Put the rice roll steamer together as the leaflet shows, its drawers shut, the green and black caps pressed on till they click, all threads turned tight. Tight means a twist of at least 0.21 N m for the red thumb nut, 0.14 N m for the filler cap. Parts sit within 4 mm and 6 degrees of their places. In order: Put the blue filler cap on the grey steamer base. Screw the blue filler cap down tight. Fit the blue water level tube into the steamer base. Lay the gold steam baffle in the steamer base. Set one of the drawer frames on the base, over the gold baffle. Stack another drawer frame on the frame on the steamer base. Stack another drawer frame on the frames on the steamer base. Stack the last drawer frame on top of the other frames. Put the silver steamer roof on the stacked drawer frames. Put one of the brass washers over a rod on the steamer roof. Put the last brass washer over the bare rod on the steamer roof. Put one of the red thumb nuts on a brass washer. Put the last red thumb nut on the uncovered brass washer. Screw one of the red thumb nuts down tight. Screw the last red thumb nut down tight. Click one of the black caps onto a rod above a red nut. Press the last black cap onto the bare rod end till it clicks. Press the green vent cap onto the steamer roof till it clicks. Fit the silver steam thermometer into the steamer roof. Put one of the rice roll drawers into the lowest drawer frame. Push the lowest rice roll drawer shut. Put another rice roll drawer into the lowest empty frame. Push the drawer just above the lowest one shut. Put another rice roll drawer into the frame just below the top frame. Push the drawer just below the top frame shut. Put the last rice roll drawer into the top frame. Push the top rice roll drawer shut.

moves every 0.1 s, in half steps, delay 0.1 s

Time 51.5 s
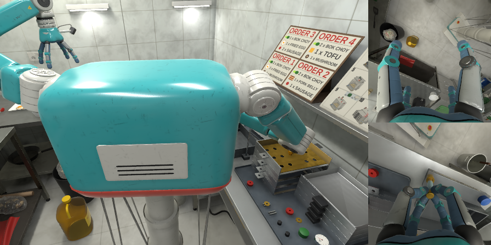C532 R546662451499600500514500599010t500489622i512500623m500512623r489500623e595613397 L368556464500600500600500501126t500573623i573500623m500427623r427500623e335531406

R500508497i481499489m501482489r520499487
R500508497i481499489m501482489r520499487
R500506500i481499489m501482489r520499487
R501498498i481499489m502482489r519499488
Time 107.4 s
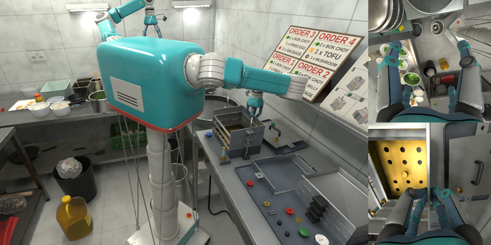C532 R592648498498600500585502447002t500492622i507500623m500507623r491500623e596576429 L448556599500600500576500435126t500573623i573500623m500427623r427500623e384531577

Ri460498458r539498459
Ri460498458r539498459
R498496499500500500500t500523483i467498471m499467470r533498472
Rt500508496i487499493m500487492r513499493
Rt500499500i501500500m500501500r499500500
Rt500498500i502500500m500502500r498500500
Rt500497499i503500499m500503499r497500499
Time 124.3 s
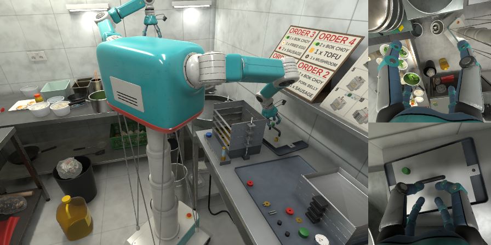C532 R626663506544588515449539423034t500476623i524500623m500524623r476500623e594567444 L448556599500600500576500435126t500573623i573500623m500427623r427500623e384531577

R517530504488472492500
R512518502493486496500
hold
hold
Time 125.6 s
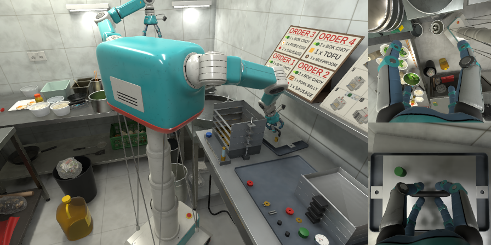C532 R632674508545588516466534412034t500476623i524500623m500524623r476500623e588578451 L448556599500600500576500435126t500573623i573500623m500427623r427500623e384531577

hold
Rt500505500i495500500m500496500r506500500
hold
Rt500505500i495500500m500496500r506500500
Rt500505500i495500500m500495500r506500499
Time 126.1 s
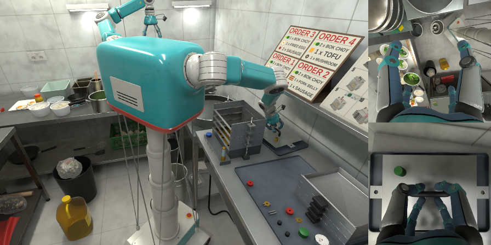C532 R633674508545588516466534412028t500480623i521500623m500522623r480500624e588578451 L448556599500600500576500435126t500573623i573500623m500427623r427500623e384531577

Rt500505500i495500500r506500499
Rt500505500i495500500m500495500r501500499
Rt500502500i494500500m500499500
Rt500500499i494500500
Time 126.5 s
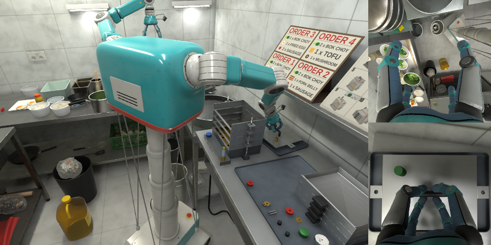C532 R632674508545588516466534412020t500485624i514500624m500518624r482500623e588578451 L448556599500600500576500435126t500573623i573500623m500427623r427500623e384531577

Rt500508496i490500495m500489495r512500495
Rt500520488i474500482m500472483r529500483
R498498499t500529479i463500465m500460467r540500467
Rt500529476i462500461m500459462r541500462
Rt500528477i463500462m500461463r540500463
Ri463500464
Rt500527478m500461464r539500464
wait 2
R498498499
hold
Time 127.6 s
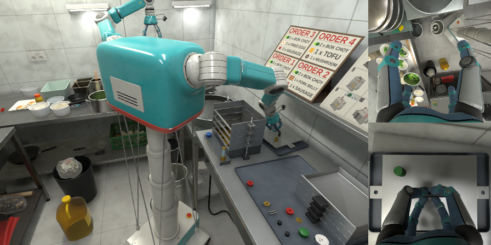C532 R633674508545588516466534412012t500489621i511500622m500515622r486500622e588578451 L448556599500600500576500435126t500573623i573500623m500427623r427500623e384531577

hold
R500484494
R500470487501502498500
R506460468504506498500
R501458443508510499500
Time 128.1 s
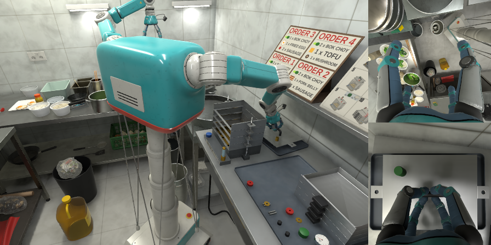C532 R633671507546587516465535413011t500490621i511500622m500514622r486500622e590576449 L448556600500600500576500435126t500573623i573500623m500427623r427500623e384531577

R499452421511518499500t500525481m499462464
R497446408517524499500
R493446397521530500500
R489454389524534502500
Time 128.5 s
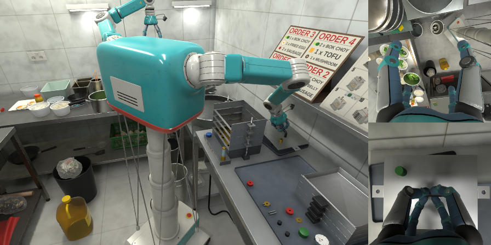C532 R633662489549585518453543423010t500491621i510500622m500514622r486500622e597566432 L448556599500600500576500435126t500573623i573500623m500427623r427500623e384531577

R489464383527538505500
R486474383527538505500
R482472385526538509500
R477464388525536511500
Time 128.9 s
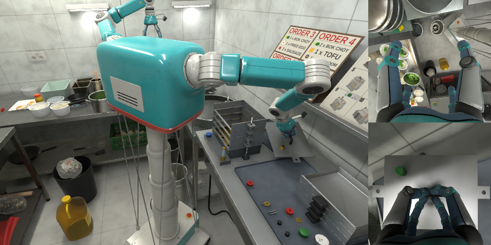C532 R631655464552583521434555449010t500491621i510500622m500514622r486500622e598560406 L448556599500600500576500435126t500573623i573500623m500427623r427500623e384531577

R469442403517530511500t499524481i464501463m499462463r539501463
R462420421510522513500i464501463m499462463r539501463
R458404444502512513500t499524482i464501463m499462464r539501463
R452398464495502512500i464501463m499462464r539501463
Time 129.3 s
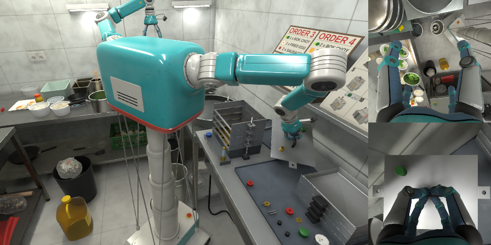C532 R624642444549585520421553470010t500491621i510500622m500514622r486500622e591548385 L448556599500600500576500435126t500573623i573500623m500427623r427500623e384531577

R444398492487488510500i463501463m499462464r539501463
R436402519479478509500t499524482i463501463m499462463r539501463
R432414547475470508500t499524482i463501463m499462463r539501463
R427426564474466506500t499524482i463501463m498462463r539501463
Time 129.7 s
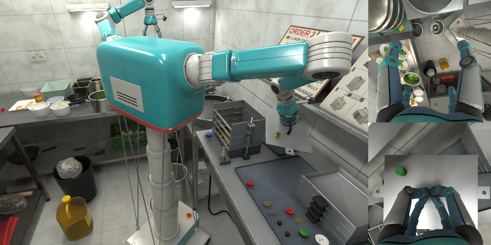C532 R611621444541590514421543457010t500491621i510500622m500514622r486500622e583536375 L448556599500600500576500435126t500573623i573500623m500427623r427500623e384531577

R423436576473466504500t499524482i463501463m498462463r539501463
R422444580476470501500t499524482i463501463m498462463r539501463e546498591
R419450583480474499500t499524482i463501463m498462463r539501463e545492611
R416456584484478494500t499524483i463501463m498462463r539501463e539492627
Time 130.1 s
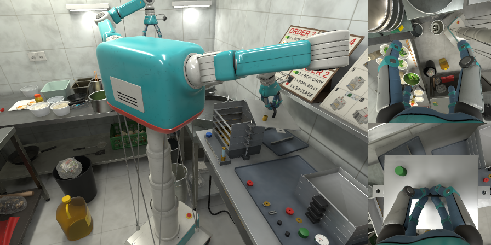C532 R595609460537593506433531432010t500491621i510500622m500514622r486500622e590535388 L448556599500600500576500435126t500573623i573500623m500427623r427500623e384531577

R410468581488480492500t499523483i463501463m498462463r539501463e529500642
R408482577492484491500t499523483i463501463m498462463r539501463e516500648
R405500572495484490500t499523483i463502463m498462463r539502463e504510653
R406516565501484490500t499523483i463502463m498462463r539502463e490520648
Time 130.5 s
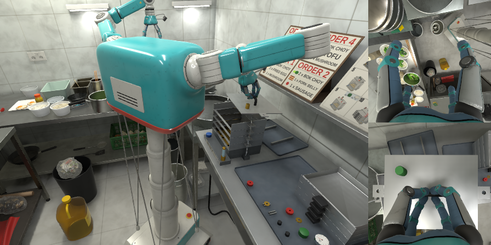C532 R576604477542591504445528422010t500491621i510500622m500514622r486500622e597535417 L448556599500600500576500435126t500573623i573500623m500427623r427500623e384532577

R416528552504486493500t499523483i463502463m498462463r539502462e479528627
R429534537505490494500t499523483i464502463m498462463r539502462e476532603
R448532524505492494500t499523483i464502463m498462463r539502462
R467526514t499523483i464502463m498462463r539502462
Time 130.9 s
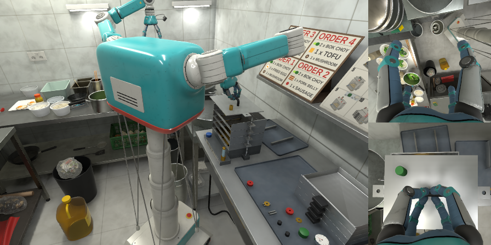C532 R558613489547588510455534417010t500491621i510500622m500514622r486500622e592542449 L448556599500600500576500435126t500573623i573500623m500427623r427500623e384532577

R483512504501498498500t499523483i464502463m498462463r539502462
R494500500t499523483i464502463m498462462r539502462
Rt499523484i464502463m498462463r539502462
Rt499523484i464502463m498462463r539502462
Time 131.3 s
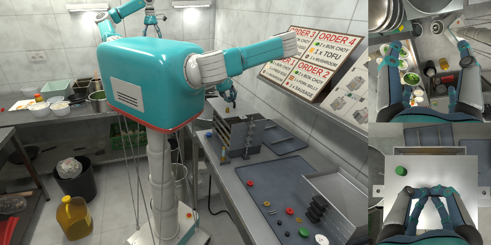C532 R556615490548587511456535417010t500491621i510500622m500514622r486500622e591544452 L448556599500600500576500435126t500573623i573500623m500427623r427500623e384532577

R500494497t499523484i464502463m498462463r539502462
R517492501502498501500t499523484i464502463m498461462r539502462
R535492506t499523484i464502463m498461462r539502462
R545490506504498501500t499522484i464502463m498461462r539502462
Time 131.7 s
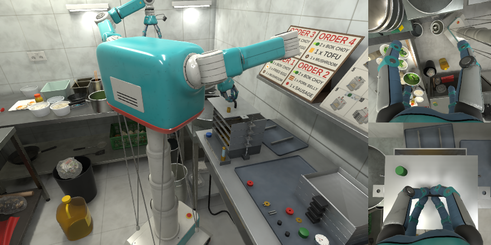C532 R559615490547587512457535417010t500491621i510500622m500514622r486500622e592544450 L448556600500600500576500435126t500573623i573500623m500427623r427500623e384532577

R543490508t499522484i464502463m498461462r539502462
R535494506t499522484i464502463m498461462r539502462
R523498504502500501500t499522484i464502463m498461462r539502461
R512498502t499522484i464502463m498461462r539502461
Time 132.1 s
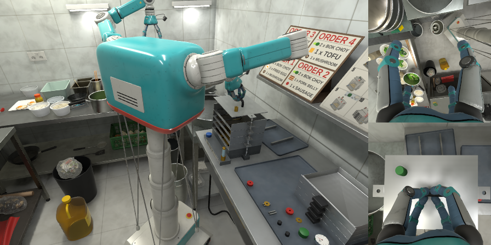C532 R568615492546588514457536417010t500491621i510500622m500514622r486500622e595542441 L448556599500600500576500435126t500573623i573500623m500427623r427500623e384532577

Rt499522484i464502463m498461462r539502461
R498494499501500498500t499522484i464502463m498461462r539502461
Rt499522484i464502463m498461462r539502461
Rt499522485i464502463m498461462r539502461
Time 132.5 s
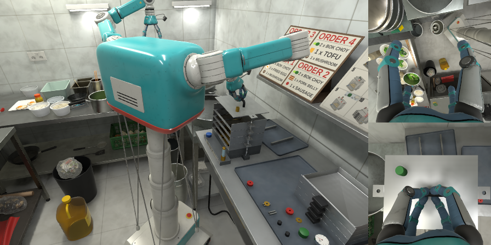C532 R569615492546588514457536418010t500491621i510500622m500514622r486500622e595543440 L448556599500600500576500435126t500573623i573500623m500427623r427500623e384532577

Rt499522485i464502463m498461462r539502461
Rt499522485i464502463m498461462r539502461
R496496499t499522485i464502463m498461462r539502461
R496502499t499522485i464502463m498461462r539502461
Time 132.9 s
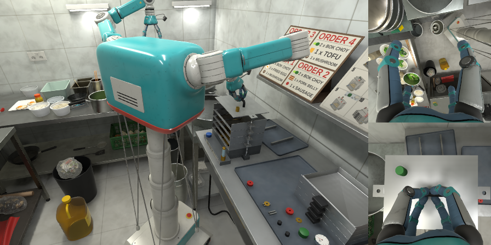C532 R569615492546588514457536418010t500491621i510500622m500514622r486500622e595543440 L448556599500600500576500435126t500573623i573500623m500427623r427500623e384532577

R496506499t499521485i464502463m498461462r539502461
R496506499t499521485i464502463m498461461r539502461
R497506497t499521485i464502463m498461461r539502461
R497506497t499521485i464502463m498461461r539502461
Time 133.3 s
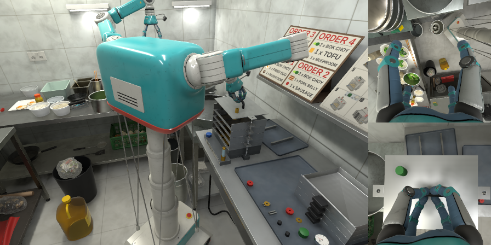C532 R569618492546588514457536418010t500490621i511500622m500514622r486500622e595544441 L448556599500600500576500435126t500573623i573500623m500427623r427500623e384532577

R497506497t499521485i464502463m498461461r539502460
R498504499t499521485i464502463m498461461r539502460
R498504499t499521485i464502463m498461461r539502460
R497506497t499521486i464502463m498461461r539502461
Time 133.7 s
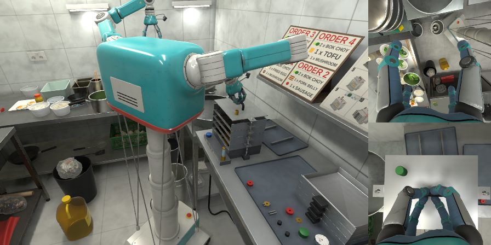C532 R569620492546588514457537418010t500490621i511500622m500514622r486500622e595546442 L448556599500600500576500435126t500573623i573500623m500427623r427500623e384532577

R497506497t499521486i464503463m498461461r539502461
R498506499t499521486i464503463m498461461r539502460
R498506499500500500500t499521486i464503463m498461461r539502460
R497506497t499521486i464503463m498461461r539502460
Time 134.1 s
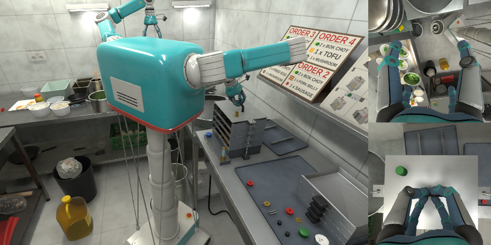C532 R569622492546588514457536418010t500490621i511500622m500514622r486500622e595548442 L448556599500600500576500435126t500573623i573500623m500427623r427500623e384532577

R497504497t499521486i464503463m498461461r539502460
R497504497t499520486i464503463m498461461r539502460
Rt499520486i464503463m498461461r539503460
R498498499t499520486i464503463m498461461r539503460
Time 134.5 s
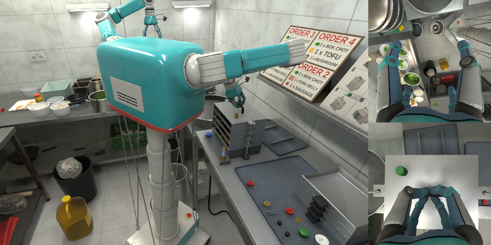C532 R569624492546588514457536417010t500490621i511500622m500514622r486500622e595549443 L448556599500600500576500435126t500573623i573500623m500427623r427500623e384532577

R498494499t499520487i464503464m498461461r539503460
Rt499520487i464503464m497461461r539503460
Rt499520487i464503464m497461461r539503460
Rt499520487i464503464m497461461r539503460
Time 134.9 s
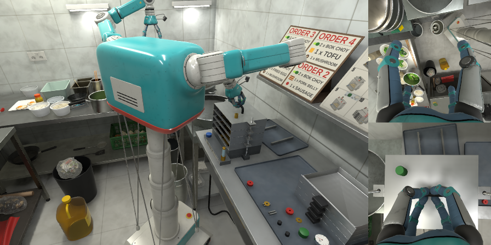C532 R569624492546588514457536417010t500490621i511500622m500514622r486500622e595549443 L448556599500600500576500435126t500573623i573500623m500427623r427500623e384532577

Rt499520487i464503464m497461461r539503460
Rt499520487i464503464m497461461r539503460
R498498499t499512494i476502483m498474482r526502482
Rt500501500i497500499m500497499r503500499
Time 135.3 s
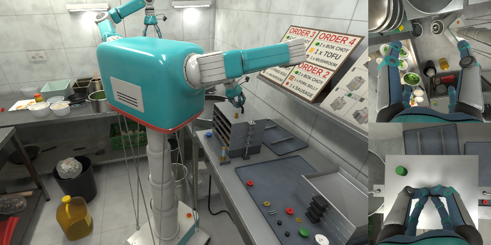C532 R569624492546588514457536417010t500490621i511500622m500514622r486500622e595549443 L448556599500600500576500435126t500573623i573500623m500427623r427500623e384532577

Rt500499500i501500500m500501500r499500500
Rt500498500i502500500m500502500r498500500
Rt500497499i503500499m500503499r497500499
Rt500492500i509500500m500507500r493500500
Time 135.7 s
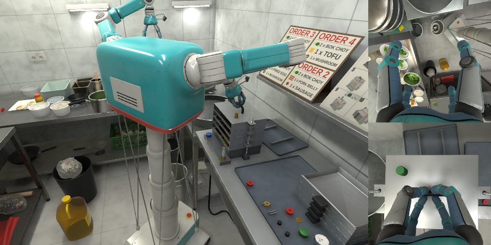C532 R569624492546588514457536418015t500488622i513500622m500516623r484500623e595549443 L448556599500600500576500435126t500573623i573500623m500427623r427500623e384532577

Rt500487501i513500500m500510500r490500500
Rt500488502i512500501m500510501r491500501
Rt500494501i506500501m500504501r496500501
R498496499m500500501
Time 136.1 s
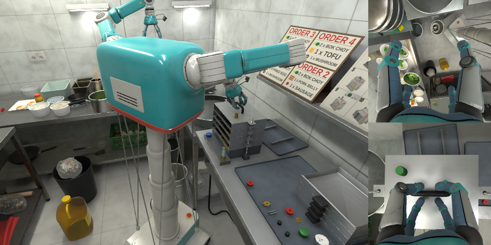C532 R569624492546588514457536418037t500475623i524500623m500526623r475500623e595549443 L448556599500600500576500435126t500573623i573500623m500427623r427500623e384532577

hold
Rr501500500
R498490499
R498474499
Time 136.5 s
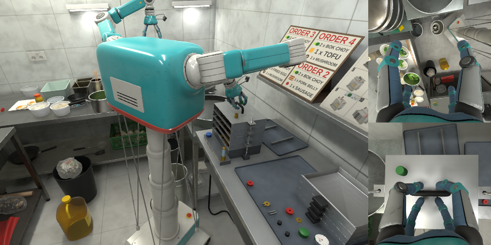C532 R569624492546588514457536418037t500475623i525500623m500525623r475500623e595549443 L448556599500600500576500435126t500573623i573500623m500427623r427500623e384532577

R498460499
R498454499
R500460497
hold
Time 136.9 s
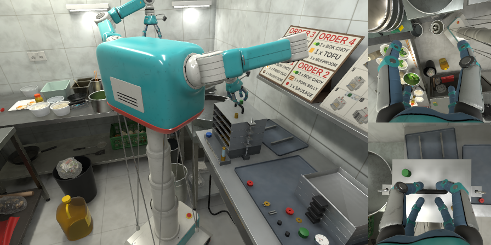C532 R569616492546588514457536418037t500475623i525500623m500525623r475500623e595544441 L448556599500600500576500435126t500573623i573500623m500427623r427500623e384532577

R498494499
hold
hold
Rt500499501i502500501m500502500r497500501
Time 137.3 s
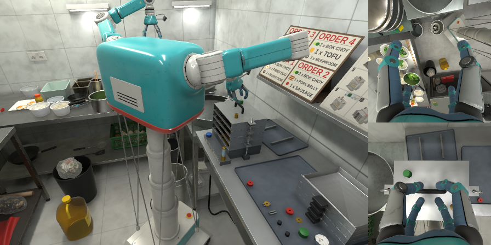C532 R569615492546588514457536418037t500475623i525500623m500525623r475500623e595543441 L448556599500600500576500435126t500573623i573500623m500427623r427500623e384532577

Rt500488504i517500504m500512503r483500503
Rt500474505i543500501m500529504r460500501
Rt500460500i561500488m500541500r441500490
Rt500464496i553500483m500537496r450500487
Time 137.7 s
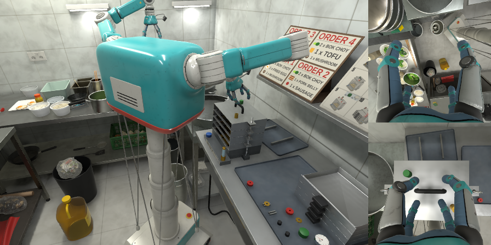C532 R569615492546588514457536418072t500457628i551500628m500542628r451500627e595543441 L448556599500600500576500435126t500573623i573500623m500427623r427500623e384532577

Ri533500484m500523495r469500487
Rm500511497
Ri506500495r491500493
Rr493500494
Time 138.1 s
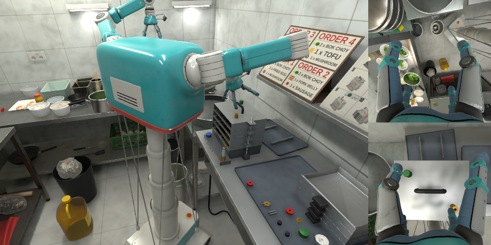C532 R568615492546588514457536418126t500428623i594500611m500572623r410500614e595543441 L448556599500600500576500435126t500573623i573500623m500427623r427500623e384532577

R505496488502506504500t500509500m500492500
R518494463502516513500t500513500m500488500
R530496436506530521500t500512500m500489500
R541496414508542525500t500508500m500489500
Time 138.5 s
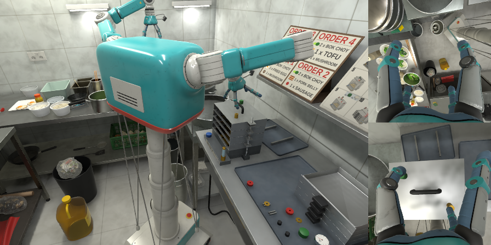C532 R571615487541590512447534422112t500438623i596500609m500563624r404500609e596542435 L448556600500600500576500435126t500573623i573500623m500427623r427500623e384532577

R547502401508550528500t500506500m500489500
R549512390508556528500t500505500m500489500
R547526383508560525500t500505500m500489500
R540540382509560521500t500506500m500489499
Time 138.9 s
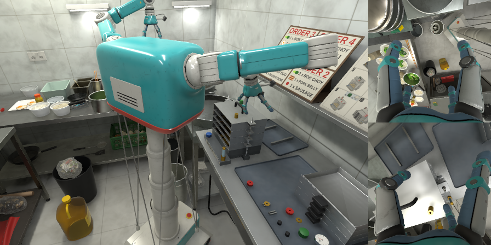C532 R581617465526597505416525452092t500445623i596500609m500551623r404500608e597540405 L448556599500600500576500435126t500573623i573500623m500427623r427500623e384532577

R530552381509558518500t500507500m500489495
R520558383510554513500t500508500m500488492
R511564388508552509500t500508499m500487489
R499570389506550508500t500508497m500488492
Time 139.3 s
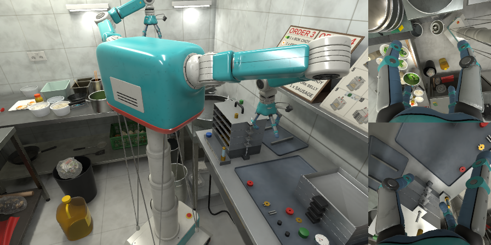C532 R587629439515599503401515494069t500454623i596500609m500536618r404500608e586538379 L448556599500600500576500435126t500573623i573500623m500427623r427500623e384532577

R491572393506546508500t500508494m500489495
R485574393504544508500t500510491m500497498
R481578395502544510500t500512491m500496500
R480580397502544510500t500510494m500497500
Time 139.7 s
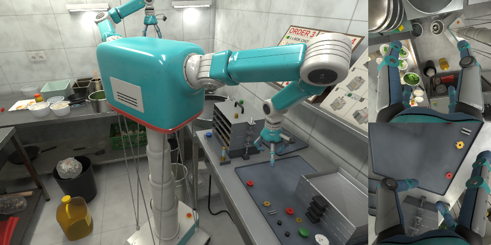C532 R585646416510599502405509529047t500466616i596500609m500526611r404500608e579537370 L448556599500600500576500435126t500573623i573500623m500427623r427500623e384532577

R479580398501544508500t500508497
R479578401501542508500t500505499
R481576408499540510500t500498501i499500500m500492496r501500501
R485568422498534509500t500493501i500500499m500500499r499500500e521546515
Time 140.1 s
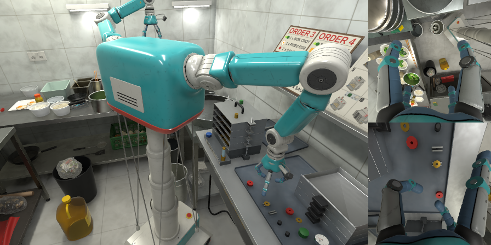C532 R581664394504600501419502558034t500475611i596500609m500523611r404500608e580542369 L448556599500600500576500435126t500573623i573500623m500427623r427500623e384532577

R489562441498526506500t500502499i501500499m500501500e518550513
R496556465500516503500
R494542479499510502500
R498520493t500502500m500501501
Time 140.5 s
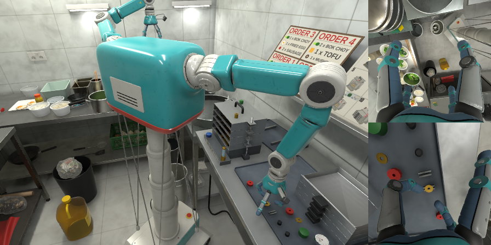C532 R579678383500600500430500571033t500476611i597500608m500522610r403500608e584552371 L448556599500600500576500435126t500573623i573500623m500427623r427500623e384532577

hold
hold
hold
hold
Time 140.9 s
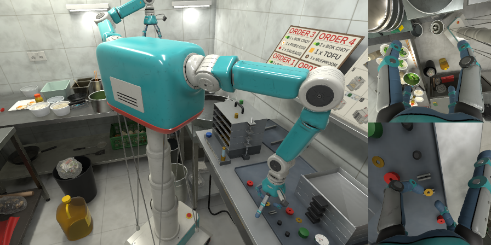C532 R579679382500600500431500572033t500477611i597500608m500523611r403500608e584555371 L448556599500600500576500435126t500573623i573500623m500427623r427500623e384532577

hold
hold
R501498498
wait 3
R501508511
